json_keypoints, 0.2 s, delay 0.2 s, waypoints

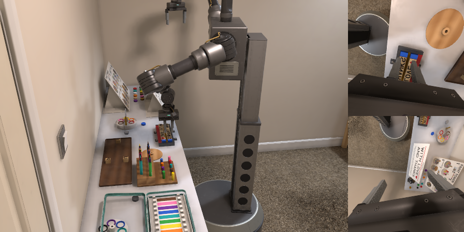R 342 -352 1390, 0 -1 -100, 84 54 0, 110. L 347 164 872, 0 0 -100, 98 21 0, 27. Base. Camera 177 1748 1706, 8 -90 -42, -100 -8 -1
{"right": {"points": [342.2, -350.9, 1509.6, 287.3, -386.3, 1389.8, 397.1, -316.7, 1389.5]}, "left": {"points": [346.1, 164.3, 992.0, 369.4, 169.1, 872.1, 323.7, 159.3, 872.0]}, "base": [0.0, 0.0, 0.000]}

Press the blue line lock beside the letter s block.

{"right": {"points": [342.8, -351.7, 1508.9, 287.9, -387.0, 1389.1, 397.7, -317.5, 1388.7]}, "left": {"points": [321.3, 153.1, 1050.1, 365.5, 162.1, 930.1, 277.3, 142.7, 930.2]}, "base": [0.0, 0.0, 0.001]}
